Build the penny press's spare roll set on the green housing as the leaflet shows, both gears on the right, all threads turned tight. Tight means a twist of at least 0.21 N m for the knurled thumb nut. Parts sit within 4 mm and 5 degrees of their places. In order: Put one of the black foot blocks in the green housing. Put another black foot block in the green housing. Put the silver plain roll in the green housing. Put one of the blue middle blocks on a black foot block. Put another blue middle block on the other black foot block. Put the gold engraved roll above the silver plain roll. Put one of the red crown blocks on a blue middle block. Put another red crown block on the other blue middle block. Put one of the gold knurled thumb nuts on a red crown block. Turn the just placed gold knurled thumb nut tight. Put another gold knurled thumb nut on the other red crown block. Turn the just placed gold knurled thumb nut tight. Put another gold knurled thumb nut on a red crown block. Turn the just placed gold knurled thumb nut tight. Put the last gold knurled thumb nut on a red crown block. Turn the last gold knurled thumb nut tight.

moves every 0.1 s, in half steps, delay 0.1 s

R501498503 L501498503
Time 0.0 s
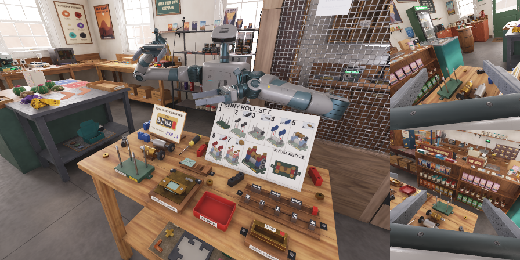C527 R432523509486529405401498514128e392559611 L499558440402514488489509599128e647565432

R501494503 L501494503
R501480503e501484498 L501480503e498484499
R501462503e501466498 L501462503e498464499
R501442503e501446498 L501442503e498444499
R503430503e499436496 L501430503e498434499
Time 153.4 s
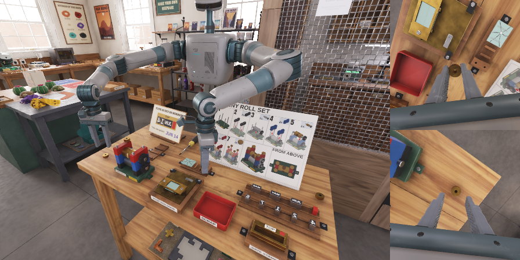C527 R386616435500600500401500510048e388531519 L505611388500600500480500598027e580520421

L394462519500406500500
L396464520498406499500
L396464520498406499500
L396464520498406499500
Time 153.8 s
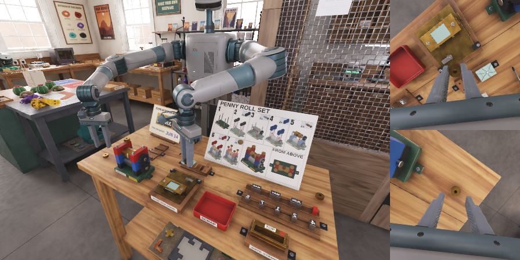C527 R386617434500600500401500510048e387531519 L489606390501600500435500576027e566518421

L394464519499406502500
L396466520499406502500
L396466520499406502500
L397466518497406501500
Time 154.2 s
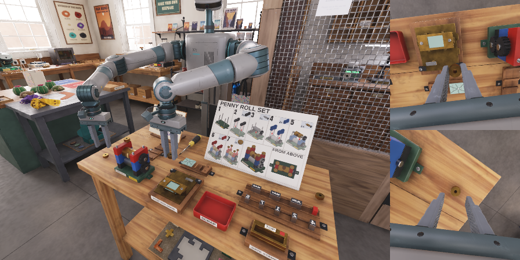C527 R386617435500600500401500510048e387531519 L472601393500600500406500535027e551516423

L397466518498406499500
L396466520498406499500
L396466520500406500500
L399466518499408502500
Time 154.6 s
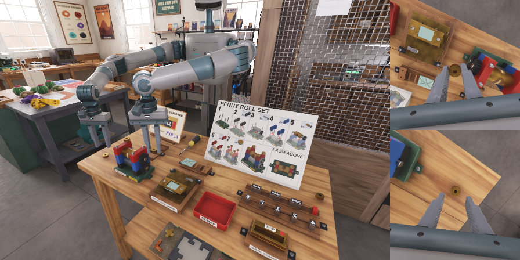C527 R386617435500600500401500510048e387531519 L456596395501600500401501485027e534515428

L403472518499416502500
L409482518497428501500
L421496515497450501500
L438508515498470499500
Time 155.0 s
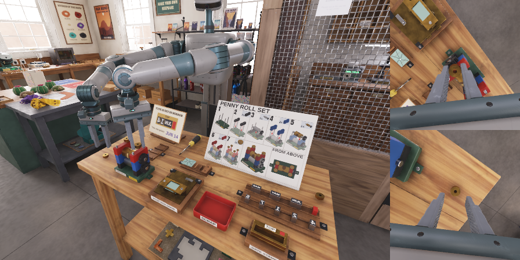C527 R385617435500600500401500510048e387531519 L440593398500600500416500446027e517515436

L461510510
hold
hold
L504498501499500502500
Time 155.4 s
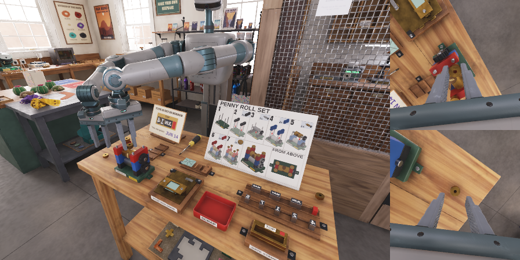C527 R385617435500600500401500510048e387531519 L435594399501600500419501441027e509517441

hold
hold
L511500499
L514504496500498500500
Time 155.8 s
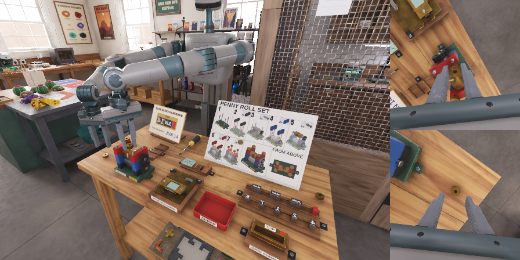C527 R385617435500600500401500510048e387531519 L435595398500600500419500441027e509517441

L520506492499498502500
L520508490501498503500
L518510491
L514512496
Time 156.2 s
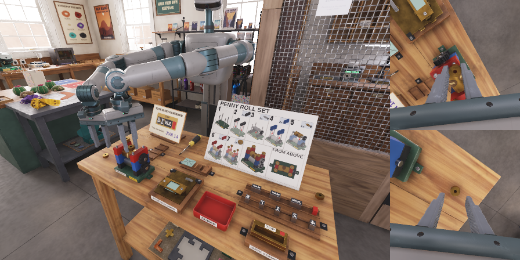C527 R385617435500600500401500510048e387531519 L437596397499600500420500441027e512518439

L508514501
L506514502
L505510504500508500500
L505504504498522499500
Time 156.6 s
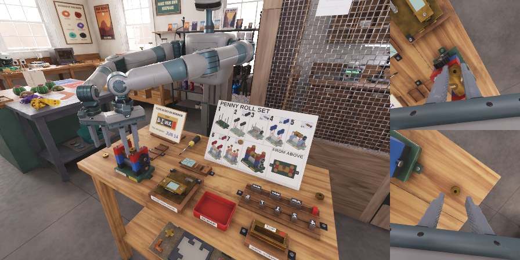C527 R385617435500600500401500510048e387531519 L438599396499600501419500441027e512520439

L503500503497562501500
L503500503497602501500
L503500503497632501500
L503500503497646501500
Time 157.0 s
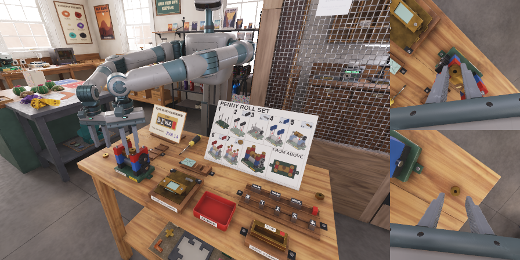C527 R385617435500600500401500510048e387531519 L438599396500600500402500480027e512520439

L503500503499652502500
L503498503499654502500
L503498503499656502500
L503498503499656502500
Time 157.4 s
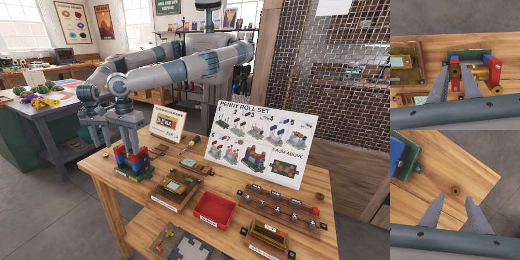C527 R385617435500600500401500510048e387531519 L438599396500600500419500558027e512520439

L505498504499656502500
L505498504499654502500
L505498504500654500500
L505498504498654499500
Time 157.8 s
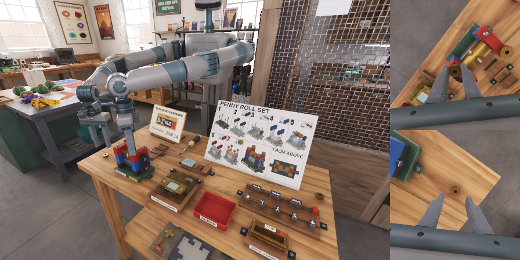C527 R385617435500600500401500510048e387531519 L438599396500600500489500599027e512521439

L503498503498654499500
L503498503498656499500
L503498503498656499500
L504498501498656499500
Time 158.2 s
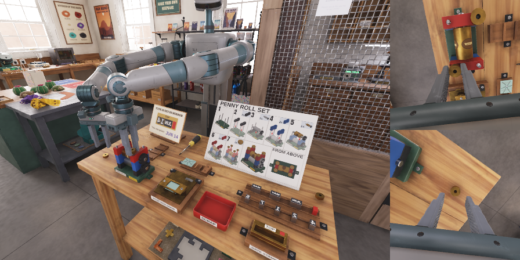C527 R385617435500600500401500510048e387531519 L438599396500600500566500575027e512521439

L504498501497654501500
L504498501497654501500
L504498501497654501500
L504498501497654501500
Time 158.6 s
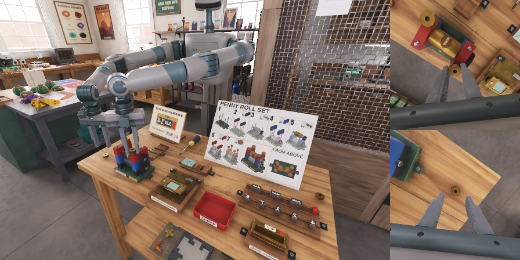C527 R385617435500600500401500510048e387531519 L438599396500600500600500502027e512521439

L503498503497654501500
L503498503497648501500
L503498503497610501500
hold
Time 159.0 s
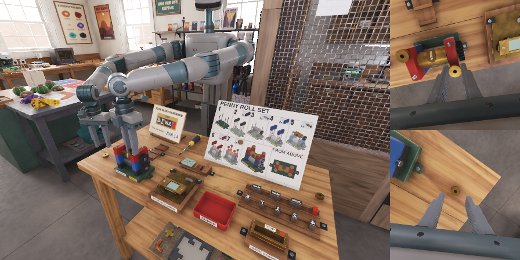C527 R385617435500600500401500510048e387531519 L438599396499600500577500436027e513522439

hold
L503498503500508500500
hold
hold
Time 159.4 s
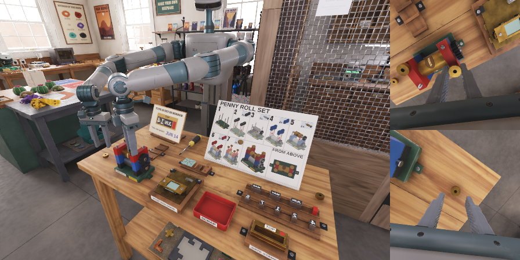C527 R386617435500600500401500510048e387531519 L438599396499600500564500423027e513522439

hold
L503498503500492500510
L504498501500478500509
L506498502500438500500
L506498502500398500500
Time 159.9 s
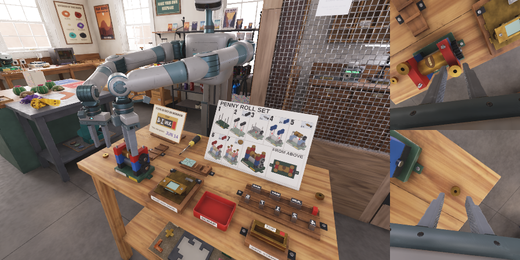C527 R385617435500600500401500510048e387531519 L438599396499600500568500427036e512522439

L505496504502368501500
L505496504502354501500
L505496504502348501500
L505498504500346500500
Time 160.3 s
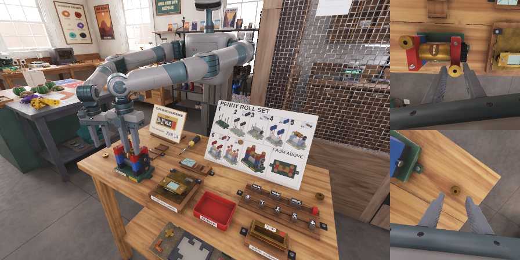C527 R385617435500600500401500510048e387531519 L438599396499600500599501486036e512522439

L505498504500346500500
L505498504500346500500
L503498503499346502500
L503498503499344502500
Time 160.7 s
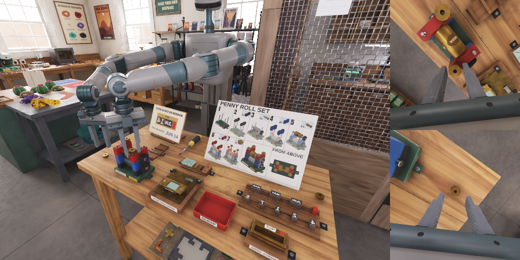C527 R385617435500600500401500510048e387531519 L438599396500600500577500564036e512522439

L505498504499344502500
L505496504502344501500
L505496504502346501500e483498511
L505496504502346501500
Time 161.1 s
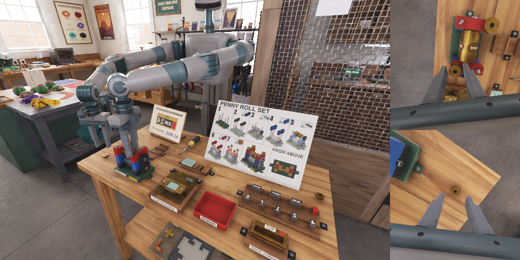C527 R385617435500600500401500510048e387531519 L438599396500600500504500600036e512521439

L505498504500346500500
L503496503500346500500
L505498504500346500500
L505498504500346500500
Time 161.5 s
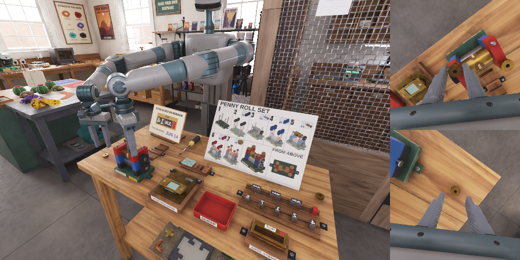C527 R385617435500600500401500510048e387531519 L438599396500600500429499570036e512520439

L506498502500344500500
L506498502499344502500
L503498503499344502500
L503498503501346503500
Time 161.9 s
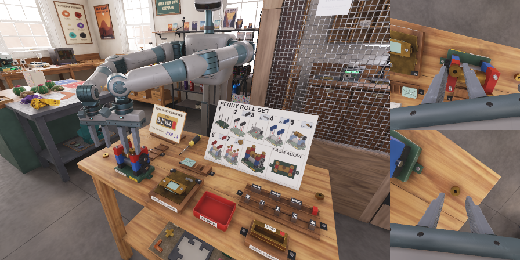C527 R385617435500600500401500510048e387531519 L438599396499600500400499494036e512520439

L505498504502346501500
L506496502502346501500
L505496504502346501500
L505496504500352500500
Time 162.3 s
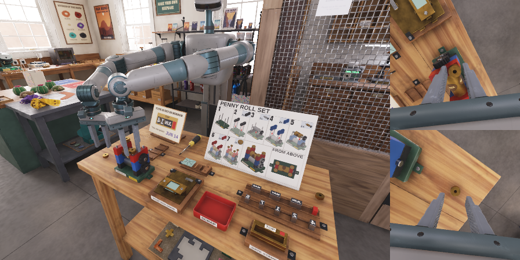C527 R385617435500600500401500510048e387531519 L438599396499600500437499422036e512519439

L505498504500392500500
L506498502500436500500
hold
hold
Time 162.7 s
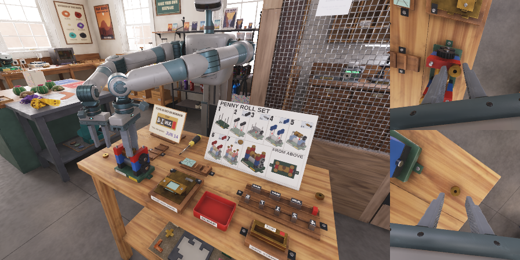C527 R385617435500600500401500510048e387531519 L438599396499600500488500401036e513519439

hold
hold
L503498503500508500464
L503498503500524500500
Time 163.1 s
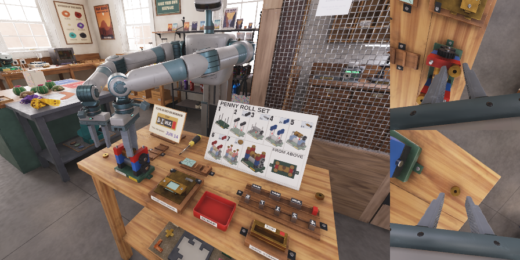C527 R385617435500600500401500510048e387531519 L438599396499600500490500401028e512519439

L503498503500562500500
L503498503500602500500
L503498503500632500500
L503498503498648499500
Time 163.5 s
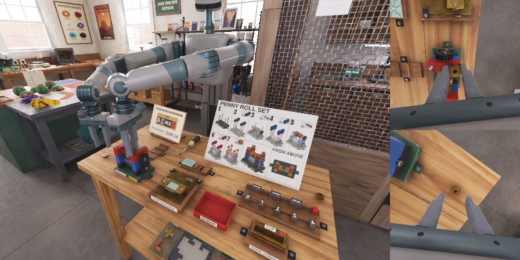C527 R385617435500600500401500510048e387531519 L438599396499600500449500414027e512520439

L505498504498654499500
L505498504498656499500
L505498504498654499500
L503498503497654501500
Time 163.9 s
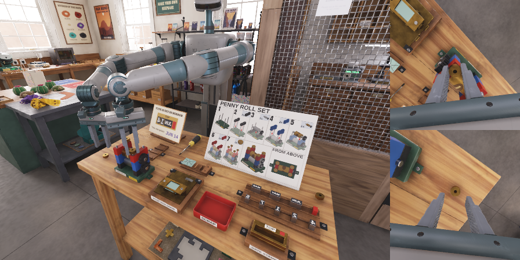C527 R385617435500600500401500510048e387531519 L438599396499600501402500479027e512520439

L503498503497654501500
L503498503497656501500
L503498503498656499500
L503498503500656500500
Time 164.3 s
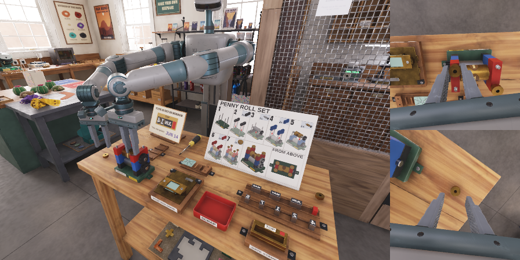C527 R385617435500600500401500510048e387531519 L438599396500600500419499558027e512521439

L503498503500654500500
L503498503498654499500
L504498501497654501500
L504498501497656501500
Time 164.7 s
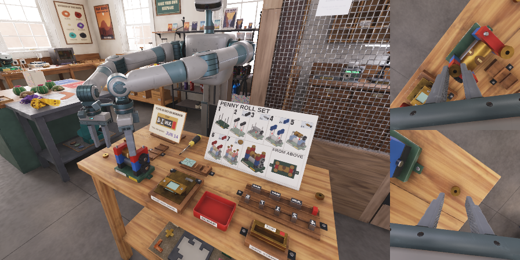C527 R385617435500600500401500510048e387531519 L438599396500600500488500599027e512521439

L504498501497656501500
L504498501498656499500
L503498503497654501500
L503498503497654501500
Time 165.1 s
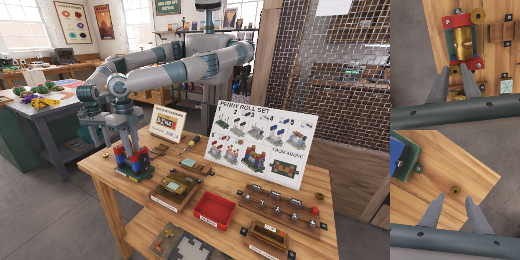C527 R385617435500600500401500510048e387531519 L438599396500600500566500575027e512522439

L503498503497654501500
L503498503497656501500
L503498503497656501500
L503498503497656501500
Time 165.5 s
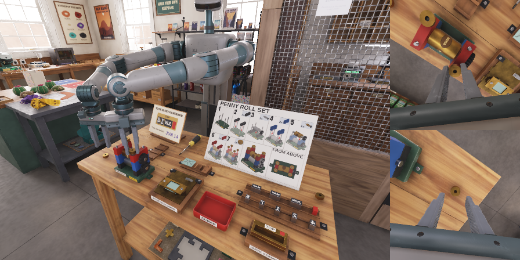C527 R385617435500600500401500510048e387531519 L438599396500600500600500501027e512522439

L503498503497654501500
L503498503499646502500
L503498503500608500500
L503498503500564500500
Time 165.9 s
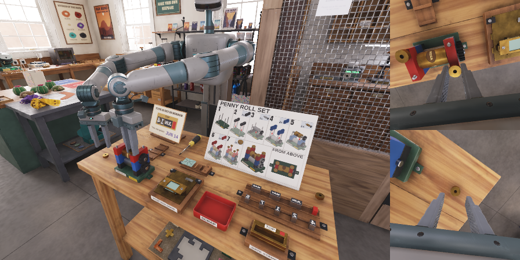C527 R385617435500600500401500510048e387531519 L438599396499600500572500431027e513522439

hold
hold
hold
hold
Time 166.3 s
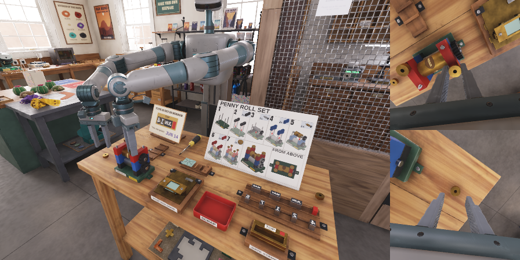C527 R385617435500600500401500510048e387531519 L438599396499600500563500423027e512522439

L503498503499492502510
L503498503499476502509
L506498502500438500500
L506496502500398500500
L506496502502368501500
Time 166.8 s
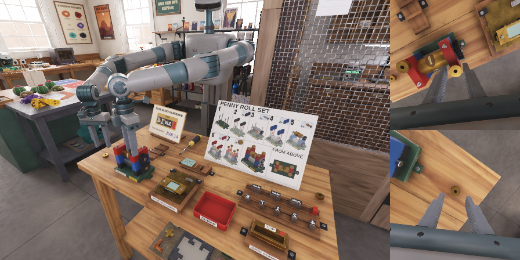C527 R385617435500600500401500510048e387531519 L438599396499600500576500435036e512522439

L505496504502352501500
L505498504502348501500
L505498504500346500500
L505498504500346500500
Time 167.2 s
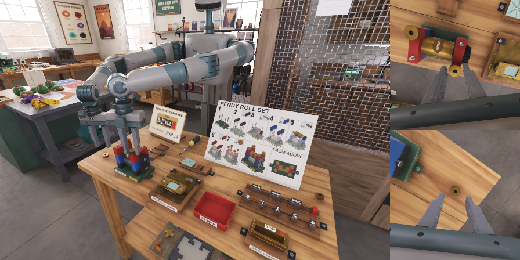C527 R385617435500600500401500510048e387531519 L438599396499600500600501507036e512522439

L505498504500346500500
L505498504499346502500e485498506
L505498504501346503500
L505496504499344502500
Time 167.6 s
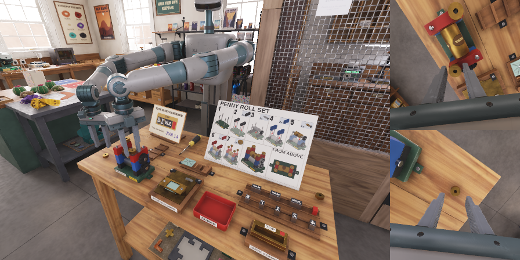C527 R385617435500600500401500510048e387531519 L438599396500600500562500578036e512521439

L505496504502344501500
L503496503502344501500
L503498503502346501500
L503498503500346500500
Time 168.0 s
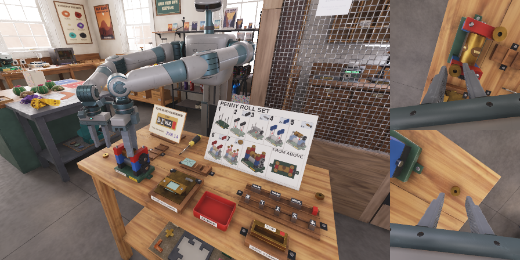C527 R385617435500600500401500510048e387531519 L438599396500600500483500599036e512521439

L505498504500346500500
L506498502500346500500
L506498502500346500500
L506498502500346500500
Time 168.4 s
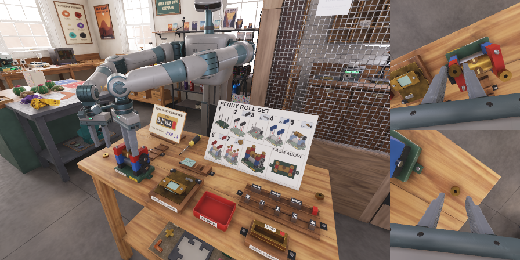C527 R385617435500600500401500510048e387531519 L438599396500600500416499554036e512520439

L505498504500344500500
L505496504499344502500
L505496504499344502500
L505496504501346503500
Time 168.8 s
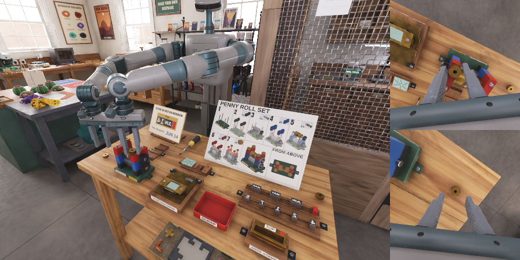C527 R385617435500600500401500510048e387531519 L438599396499600500403499474036e512520439

L505498504502346501500
L505498504502346501500
L503498503502352501500
L503498503500392500500
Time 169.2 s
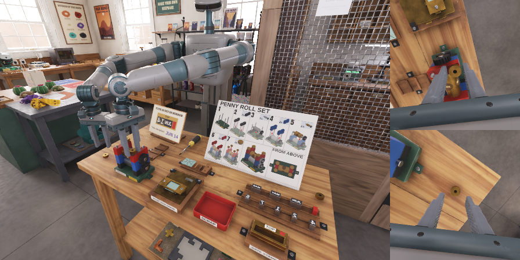C527 R385617435500600500401500510048e387531519 L438599396499600500454500411036e513519439

L506496502500436500500
hold
hold
hold
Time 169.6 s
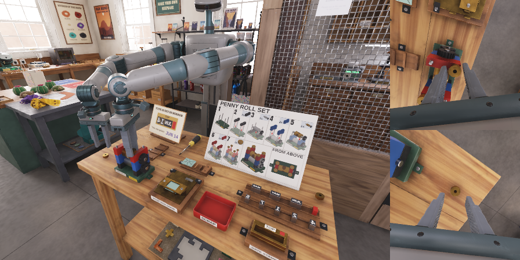C527 R385617435500600500401500510048e387531519 L438599396499600500490500401036e512519439

L503498503
hold
hold
L505498504500508500464
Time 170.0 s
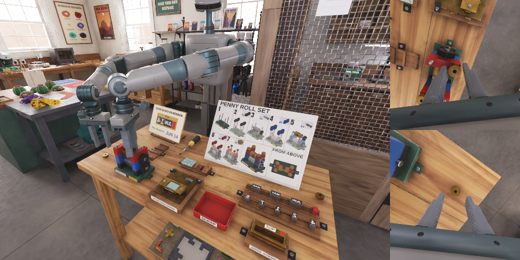C527 R385617435500600500401500510048e387531519 L438599396499600500490500400036e512519439

L505498504500524500500
L505498504500562500500
L506498502500602500500
L505498504500632500500
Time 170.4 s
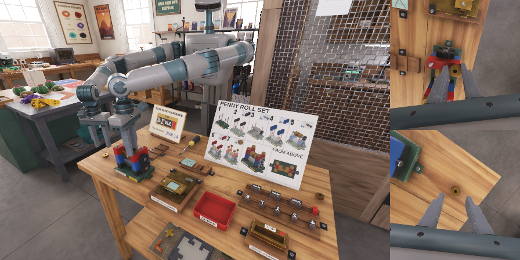C527 R385617435500600500401500510048e387531519 L438599396499600500466500406027e512520439

L506498502498648499500
L506498502498652499500
L506498502497654501500
L504498501497654501500
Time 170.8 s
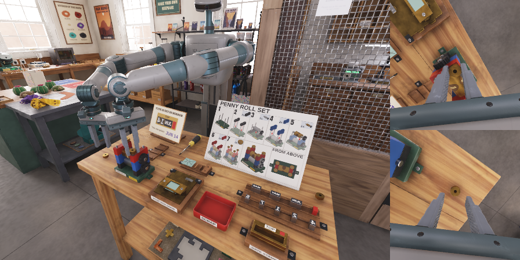C527 R385617435500600500401500510048e387531519 L438599396499600501409500459027e512520439

L504498501497654501500
L504498501497656501500
L504498501497656501500
L504498501497656501500
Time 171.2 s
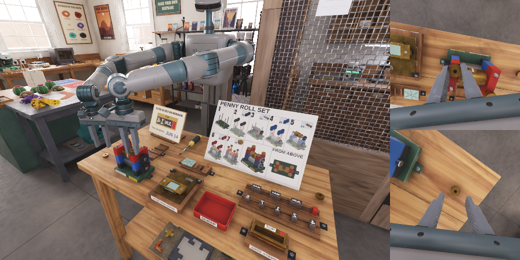C527 R385617435500600500401500510048e387531519 L438599396500600501409499540027e512521439

L504498501497654501500
L504498501497654501500
L504498501498654499500
L504498501498654499500
